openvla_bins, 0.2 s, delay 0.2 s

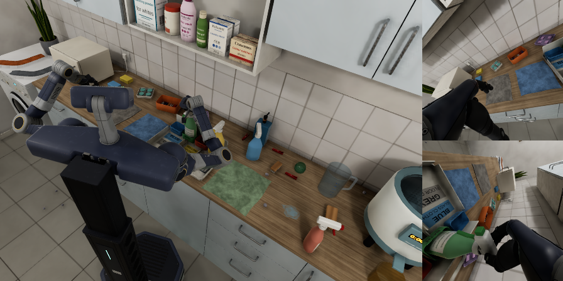R -120 -177 1556, 28 23 93, -82 -45 36, 19, tips 15 29 124, 24 62 126, 6 63 125, -11 43 56, -22 42 50. L -633 -243 1416, -6 72 70, -26 66 -70, 96, tips 15 12 123, 24 -105 124, 6 -106 125, -10 -40 66, -21 -38 60. Base. Camera 1197, 7 -71 -70

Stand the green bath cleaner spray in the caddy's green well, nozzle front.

128 128 128 128 128 128 53 127 118 130 129 134 130 128 133 130 128 128 128 128 128 128 128 128 128 128 128 128 255 128 128 128 128 128 128 128 128 128 128 128 128 128 128 128 128 128 128
